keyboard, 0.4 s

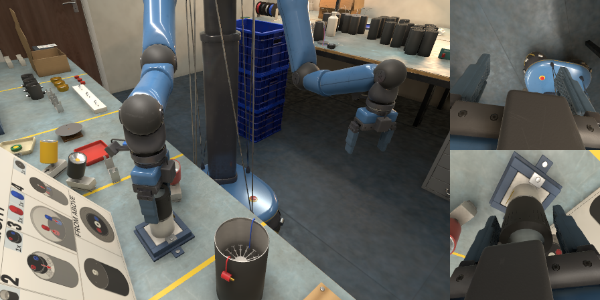R -153 455 460, 0 100 -1, -14 -1 -99, 76. L 421 467 708, 0 100 0, -99 0 -13, 94. Base. Camera 560, 0 56 83, 100 1 0

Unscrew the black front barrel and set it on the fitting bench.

R> x28
